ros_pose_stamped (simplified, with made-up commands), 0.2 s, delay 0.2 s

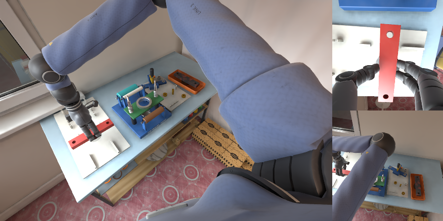R 641 118 102, -1 1 -100, -97 -26 1, 38, tips 0 -30 176, 15 30 178, -15 30 178. Base. Camera 128 -36 715, 59 -29 -76, -44 -90 0
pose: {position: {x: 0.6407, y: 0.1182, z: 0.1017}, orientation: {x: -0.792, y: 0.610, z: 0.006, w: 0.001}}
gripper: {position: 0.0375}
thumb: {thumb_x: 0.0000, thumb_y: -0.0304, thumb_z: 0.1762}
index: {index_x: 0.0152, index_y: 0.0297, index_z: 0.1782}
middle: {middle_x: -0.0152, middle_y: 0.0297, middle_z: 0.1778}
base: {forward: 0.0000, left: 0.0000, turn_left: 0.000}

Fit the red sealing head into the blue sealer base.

pose: {position: {x: 0.6662, y: 0.0671, z: 0.1794}, orientation: {x: -0.798, y: 0.603, z: 0.006, w: 0.003}}
gripper: {position: 0.0226}
thumb: {thumb_x: 0.0000, thumb_y: -0.0016, thumb_z: 0.1644}
index: {index_x: 0.0152, index_y: 0.0057, index_z: 0.1702}
middle: {middle_x: -0.0152, middle_y: 0.0078, middle_z: 0.1708}
base: {forward: 0.0001, left: 0.0000, turn_left: 0.000}
